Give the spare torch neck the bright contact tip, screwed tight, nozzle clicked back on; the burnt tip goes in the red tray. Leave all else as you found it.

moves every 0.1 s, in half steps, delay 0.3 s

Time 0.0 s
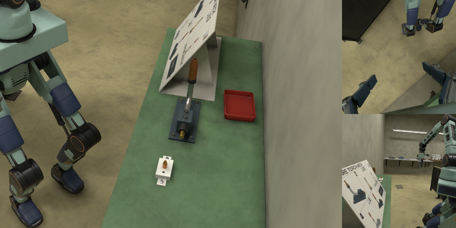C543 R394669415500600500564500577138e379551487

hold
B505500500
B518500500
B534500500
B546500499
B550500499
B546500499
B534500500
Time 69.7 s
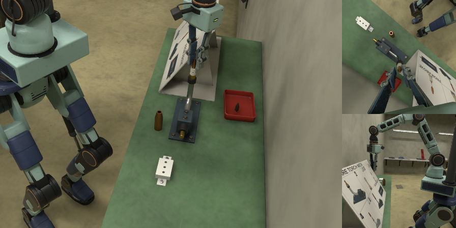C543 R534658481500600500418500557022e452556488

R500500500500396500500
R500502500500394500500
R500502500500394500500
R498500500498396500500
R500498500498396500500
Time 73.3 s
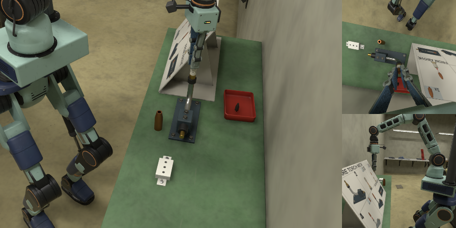C543 R532659481499600500490499600011e453556493

R511500495498606496500
R511500493498606498500
R511500493498606498500
R509500493498606498500
R509500491498606498500
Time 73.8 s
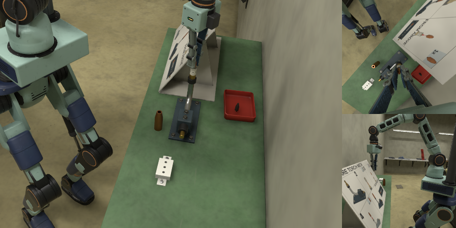C543 R533659482499600501579501562011e454556498

R507500491496606498500e505502527
R507500491496606500500
R505500490498604500500
R505500492498606500500
R505500492498606500500
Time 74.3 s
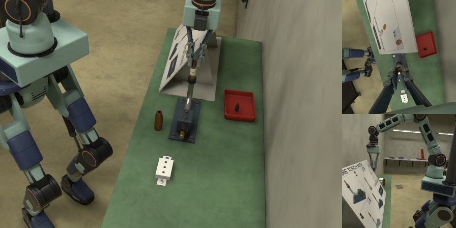C543 R533659482499600501595501467011e455556504

R503500492498606500500
R503500494498604500500
R503500494498608500500
R503500494500590500500
R502500496500548500500
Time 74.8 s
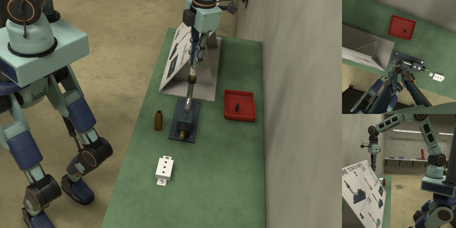C543 R534659481500600501524501403011e456557509

hold
hold
R502500498500498500515
R502500498500498500510
hold
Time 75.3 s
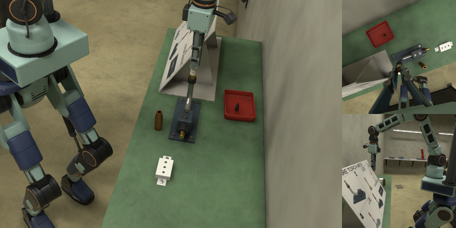C543 R534659481500600500472500404011e457557512

hold
R500500500500498500500
R500500500498464500500
R500500500498422500500
R498500500500400500500
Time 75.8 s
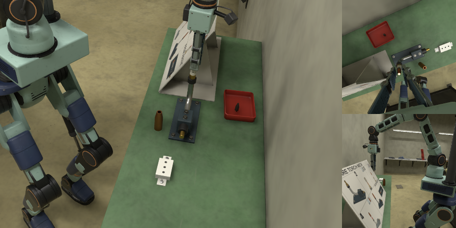C543 R534659481500600500473500404021e457558511

R500500500500396500500
R500500500500396500500
R500500500500394500500
R500500500500392500500
R500500500500396500500
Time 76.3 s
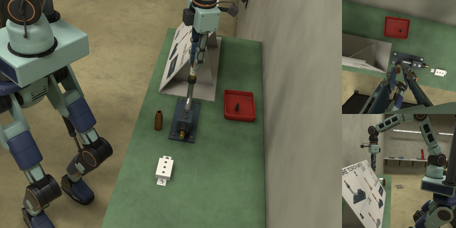C543 R534659481500600500548500412021e456556506

R500500500500394500500
R500500500500394500500
R500500500500394500500
R500500500500394500500
R500500500500396500500
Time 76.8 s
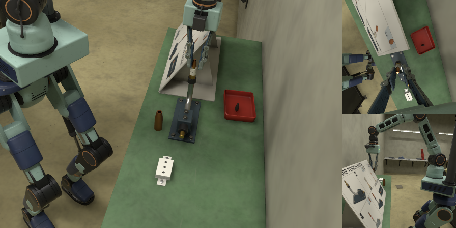C543 R534659481500600500600500493021e455556501

R500500500500396500500
R500500500500394500500
R500500500500394500500
R498500500500394500500
R498500500500394500500
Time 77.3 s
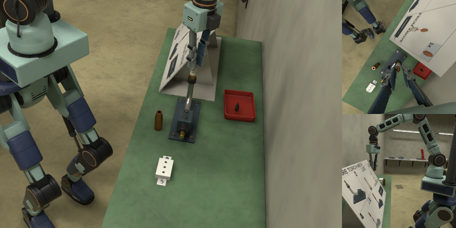C543 R534659481500600500560500580021e453556496

R500500500500394500500
R500500500500396500500
R500500500500396500500
R500500500498394500500
R500500500498394500500
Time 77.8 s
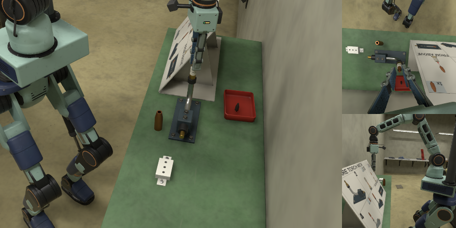C543 R534659481500600500455500589021e452556491

R500500502500394500500
R500500500500394500500
R500500500500394500500
R500502500500396500500
R500502500500394500500
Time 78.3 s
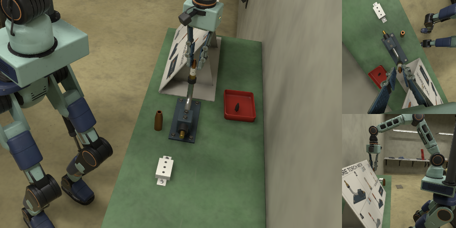C543 R534659481500600500402500520021e451557485

R500500500500396500500
R500500500500394500500
R500500500500394500500
R500500500500398500500e498506482
R500500500500430500500
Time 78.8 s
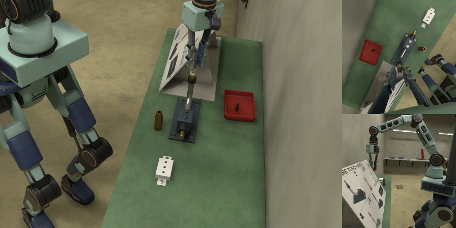C543 R534659481500600500430500429021e451559479

R500500500500472500500
hold
hold
R500500500500502500479
hold
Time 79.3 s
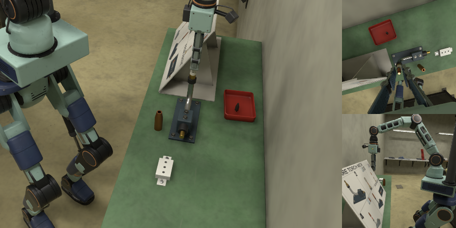C543 R534659481500600500484500401021e451560476

hold
hold
hold
hold
R498500498500502500500
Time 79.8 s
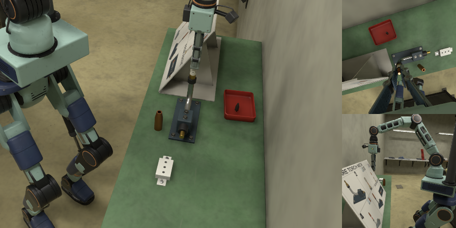C543 R534659481500600500483500401012e451560476

R498500498500536500500
R498500498500580500500
R500500500500602500500
R500500500500608500500
R500500502500608500500
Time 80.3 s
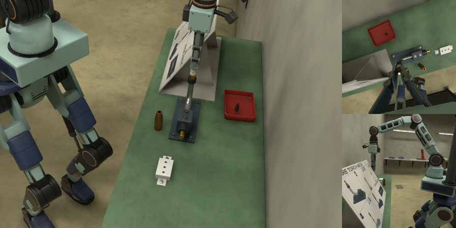C543 R534659481500600500465500406011e451559478

R502500502500608500500
R502500502500608500500
R504500502500608500500
R504500502500608498500
R506500503500608498500
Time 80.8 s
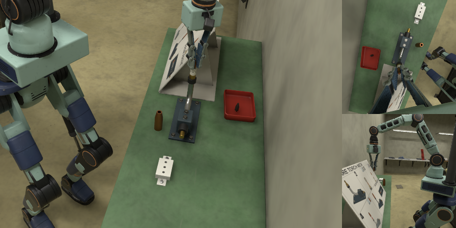C543 R533659481500600500402500480011e451557485

R508500503500608498500
R508500503500608498500
R510500501500606498500
R510500501500608498500
R512500499500606498500
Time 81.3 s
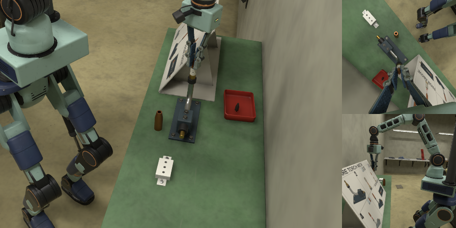C543 R532659481499600500432500573011e452556490

R512500499500606496500
R512500497500608496500
R513500495498608496500
R513500495498608498500
R511500493498610498500
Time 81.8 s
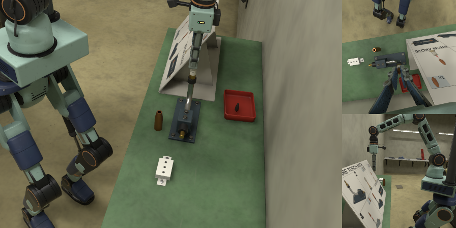C543 R532659482499600500526500596011e453556495

R511500493498608498500
R509500493498606498500
R509500491498608498500
R507500491496610498500
R507500491496608500500
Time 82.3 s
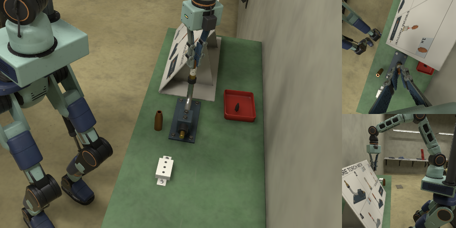C543 R533659482499600501596501529011e454556500

R505500490498606500500
R503500490498608500500
R503500492498608500500
R503500492498608500500
R501500494498606500500
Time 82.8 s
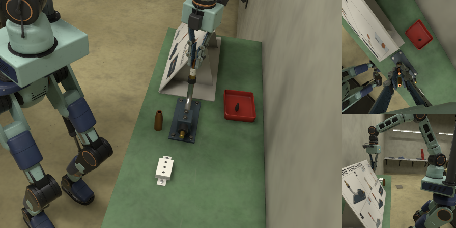C543 R533659482500600501575501434011e456556505

R501500494500588500500
R500500496500560500500e508506519
R500500496500546500500
R500500496498544502500e510506523
R500502498500542502500e519518550
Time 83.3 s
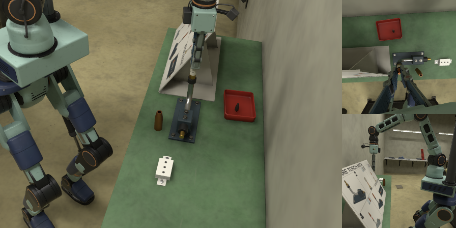C543 R534659481500600501494501400011e457557511

R500500498500528500500e517518552
hold
R500500500498502500500
hold
hold
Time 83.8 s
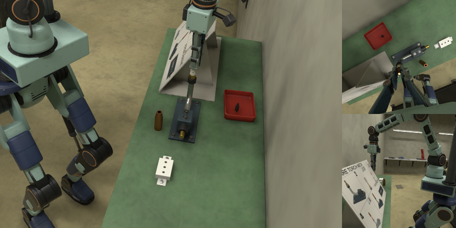C543 R534659481500600500462501408011e460560519

R500500498500500500531
hold
R500500500
hold
hold
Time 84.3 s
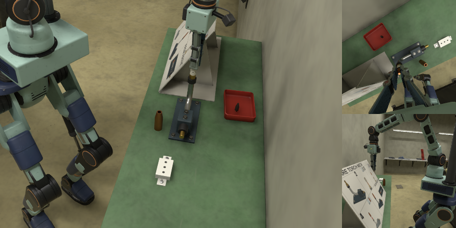C543 R534659481500600500462500408017e460560519

hold
hold
R500488500
R500474500
R491454493500496500500
R480440482500488500500
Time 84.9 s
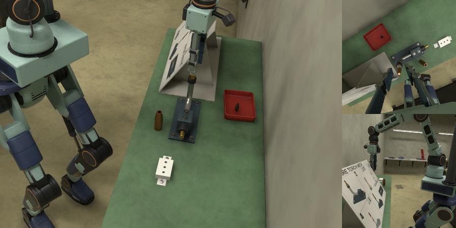C543 R534659481500600500462500408043e459560519

R458458461500476500500
R440496443500462502500
R434530439500454502500
R442550444500450500500
R449566450500450500500
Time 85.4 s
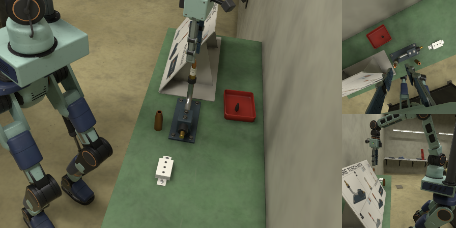C543 R527648475500600500474500403043e451554515

R456578457500452500500
R465580466498458500500
R471574471498468500500e523514488
R480562480498482500500
R489552489500492500500
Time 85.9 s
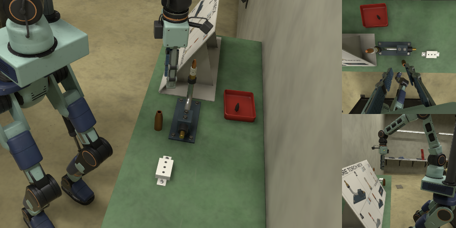C543 R513665461500600501520501402043e451553507

R494536495
R498524498
R500512500
hold
hold
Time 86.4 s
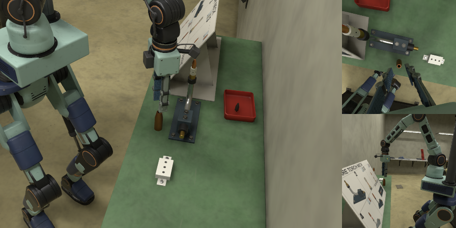C543 R509679457500600501532501405043e457557505

hold
R500512500
R500528500
R502548500
R502558498
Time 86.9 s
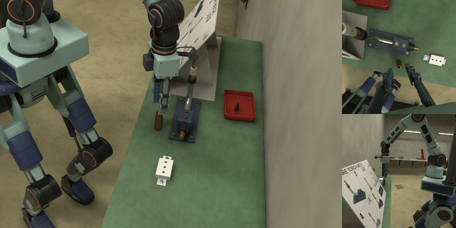C543 R509681457500600500532500405043e457557505

R500558498
R500548500
R500530500
R502518500
hold
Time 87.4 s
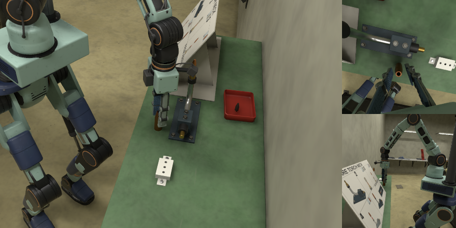C543 R509695457500600500532501405043e465563502

R500502500
hold
hold
R500500500500500500460
R500500500500500500460
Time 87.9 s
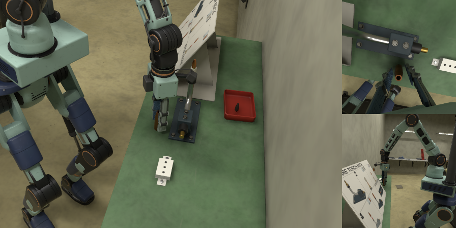C543 R509697457500600500532500405043e466564502

R500500500500500500460
R500500500500500500466
hold
hold
R500498500
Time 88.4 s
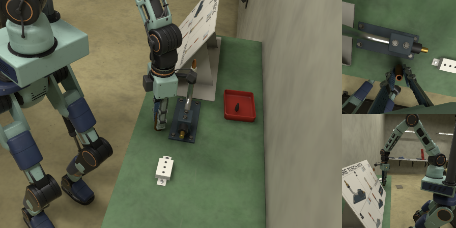C543 R509697457500600500532501405024e466564502

R500486500
R500466500498498500500
R500438500498490500500
R500416502500478500500
R502404502502460500500
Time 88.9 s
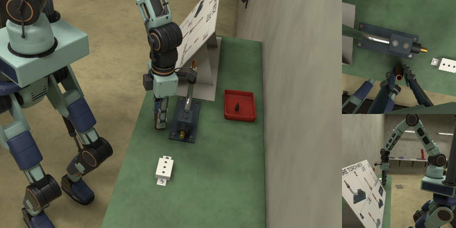C543 R509694457500600500532500405024e464563503

R504402504502442502500
R511404511500430502500
R520406520500426502500
R531412529500424500500
R540418538500426500500
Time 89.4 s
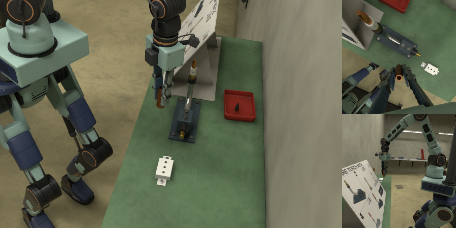C543 R510669459500600500569500427024e450553504

R547426547500430500500
R553436552500438500500
R556452556500454500500
R556470556502472500500
R547492547502488500500
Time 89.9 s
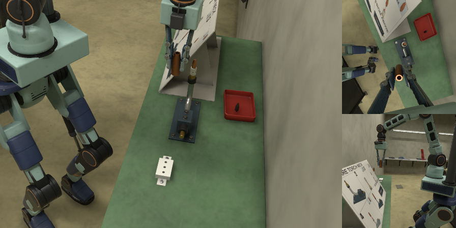C543 R522647469500600499599500486024e445551504

R538506536
R524512523
R513510513
R504506504
hold
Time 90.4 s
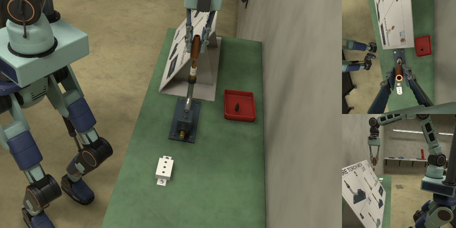C543 R533645480499600500600501498024e452554507

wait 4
R500500500
hold
hold
R496516500498500496500
R492530501499500490500
R492534501499500488500
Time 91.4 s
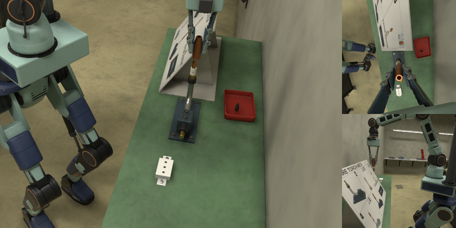C543 R534646481500600500600500498024e452554507

R494530499499500488500
R498526500
R498516500
R500510500
hold
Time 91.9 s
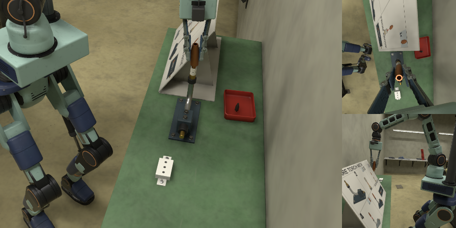C543 R532654481508600500600492498024e448552507

R502502500
R504504500
hold
R504504500500500498500
R506504499
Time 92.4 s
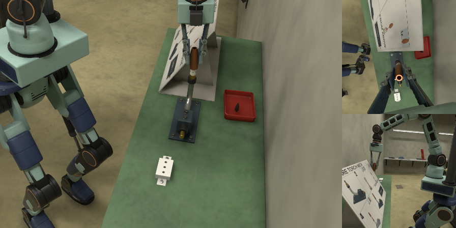C543 R532655481508600500600492498024e449552507

R508506499
R508508499500500502500
R508508501500500504500
hold
R506508501
